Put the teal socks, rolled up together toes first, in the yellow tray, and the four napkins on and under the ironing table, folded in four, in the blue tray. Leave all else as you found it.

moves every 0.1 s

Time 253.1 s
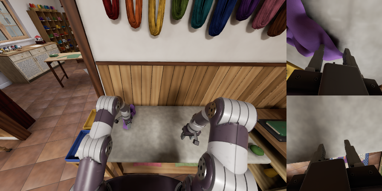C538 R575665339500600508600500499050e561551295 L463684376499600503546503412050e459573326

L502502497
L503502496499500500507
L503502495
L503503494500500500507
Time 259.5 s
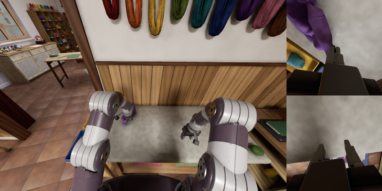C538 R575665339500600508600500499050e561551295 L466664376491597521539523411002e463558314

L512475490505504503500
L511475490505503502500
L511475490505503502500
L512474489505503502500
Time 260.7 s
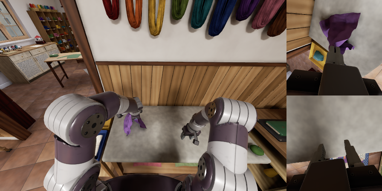C538 R575665339500600508600500499050e561551295 L480630362489587547520549415002e463538281

L510485491
L505496496501501501500
hold
L501501499
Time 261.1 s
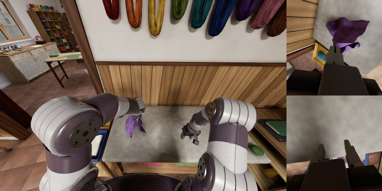C538 R575665340500600508600500499050e561551296 L483624360489585551517553417002e463537278

hold
hold
hold
L501501497
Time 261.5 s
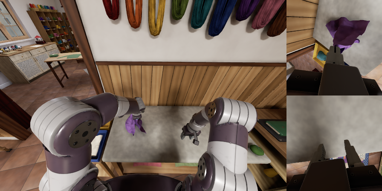C538 R575665339500600508600500499050e561551296 L483624360489585551517553417002e462537278

hold
hold
hold
L502500499
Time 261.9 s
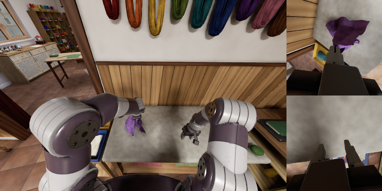C538 R575665339500600508600500499050e561551295 L483624360489585551517553417002e462537277

R501499499 L502499499
R501494499e497495505 L502494498e500494506
R501487498e498488505 L502487498e500487506
R502482498e498483506 L502482498e500482507
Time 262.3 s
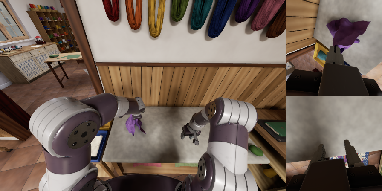C538 R575664339500600508600500500050e561551295 L483624360489585551517553417002e462537277

R502478498e497480504 L501478498e500480505
R501473499e496477502 L501472499e499478504
R501474499e496477503 L502473499e499478504
R501478499e497479505 L502478498e500479506
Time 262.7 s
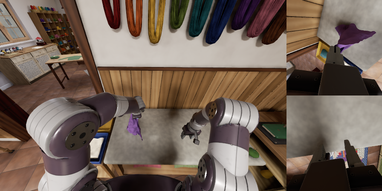C538 R575663339500600508600500500050e561550294 L483622360489585551517553417002e462536277

R502480498e498480506 L502480498e501479507
R502478499e498479505 L502479499e500479506
R502478499e497480505 L502478499e500480506
R501480498e497481506 L502479498e500480506
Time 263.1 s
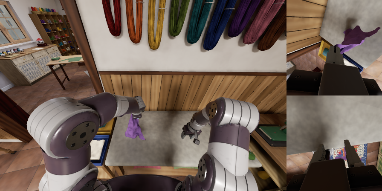C538 R575663339500600508600500500050e561550294 L483623360489585551517553417002e462536276

R501480498e497481506 L502479498e500479506
R501479498e497480506 L502479498e500479506
R502479499e497480506 L501479498e500480506
R502480499e497481506 L502479498e500480506
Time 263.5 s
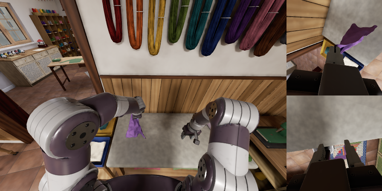C538 R575663339500600508600500499050e561550294 L483623360489585551517553417002e462536276

R502481498e498482506 L502481498e501480507
R501485498e498483509 L502485498e502481509
R501491499e498489509 L502491498e501487509
hold
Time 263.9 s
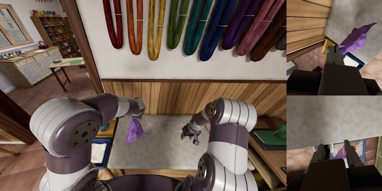C538 R575665339500600508600500499050e561552295 L483625360489585551517553417002e463537277

hold
hold
R502499498 L501499498
hold
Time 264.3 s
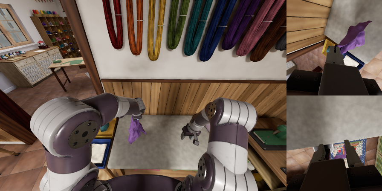C538 R575665339500600508600500500050e561551295 L483625359489585551517553417002e463537277

hold
hold
hold
hold
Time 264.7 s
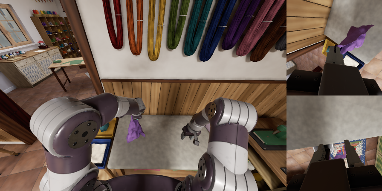C538 R575665339500600508600500499050e561551295 L483625359489585551517553417002e463537277

hold
hold
hold
hold
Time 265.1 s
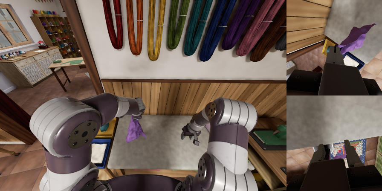C538 R575665339500600508600500499050e561551295 L483624359489585551517553417002e463537277

hold
hold
hold
hold
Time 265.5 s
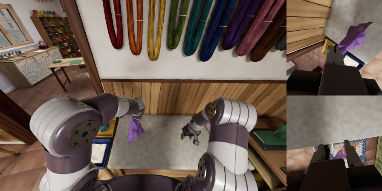C538 R575665339500600508600500499050e561551295 L483624359489585551517553417002e463537277

hold
hold
hold
hold
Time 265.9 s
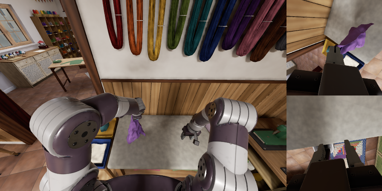C538 R575665339500600508600500499050e561551295 L483624359489585551517553417002e463537277

hold
hold
hold
hold
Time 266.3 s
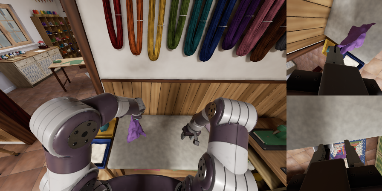C538 R575665339500600508600500499050e561551295 L483624359489585551517553417002e463537277

hold
hold
hold
hold
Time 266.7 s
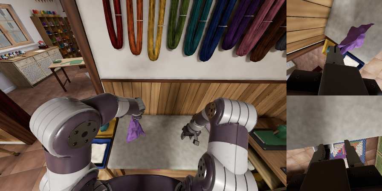C538 R575665339500600508600500499050e561551295 L483624359489585551517553417002e463537277

hold
hold
hold
hold
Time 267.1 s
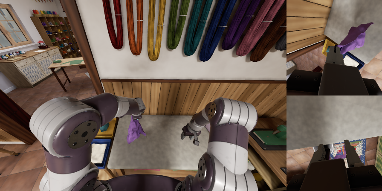C538 R575665339500600508600500499050e561551295 L483624359489585551517553417002e463537277

hold
hold
hold
hold
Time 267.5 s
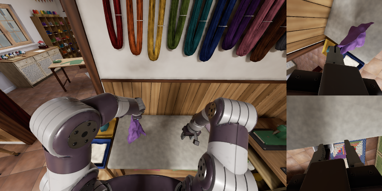C538 R575665339500600508600500499050e561551295 L483624359489585551517553417002e463537277

hold
hold
hold
hold
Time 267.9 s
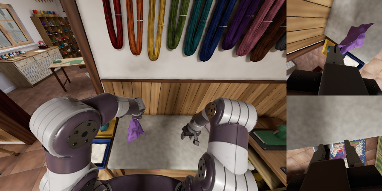C538 R575665339500600508600500499050e561551295 L483624359489585551517553417002e463537277

hold
hold
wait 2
R492502500506496501500
R484503500512493502503
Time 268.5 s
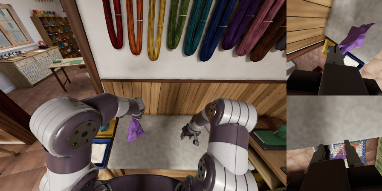C538 R573665339499599511600501502050e561551294 L483624359489585551517553417002e462537277

R481502499514493503500
R481502499515493503500
R482502500515493503500
R481502500515492503504e486517475 Le500502507
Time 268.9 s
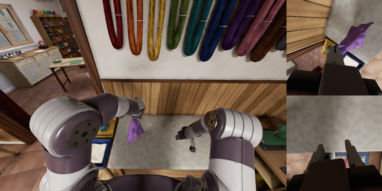C538 R565666340494595532599503513053e556554284 L483624359489585551517552417002e463537277

R481502499514492503500e490511486
R481502499514493503500e496504498
R481502500514493504500e499503505
R482501501514492503503e499504507
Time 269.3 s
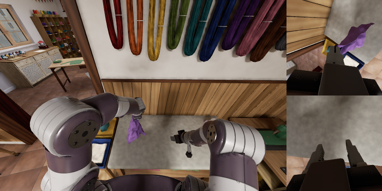C538 R556666341485586549597503524057e554557279 L483624360489585551517553417002e463537277

R482501500514492503500e499506508
R481501499515492503500e499508509
R480500499512490503500e500509512
R479501499509487504500e502508518
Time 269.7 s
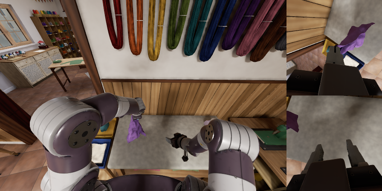C538 R547667342475574562593500537060e555559281 L483624360489585551517553417002e463537277

R477502499506485505500e504509520
R477502499506484506500e502510518
R477501498506484506500e501512516
R477501497506484505500
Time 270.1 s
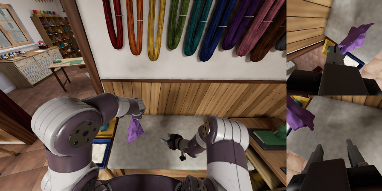C538 R536667342457566561583502556060e557563287 L483625360489585551517553417002e463537277

R476501497505484505500
R476502497505484505500
R477502497505484505500
R477502497506484505500
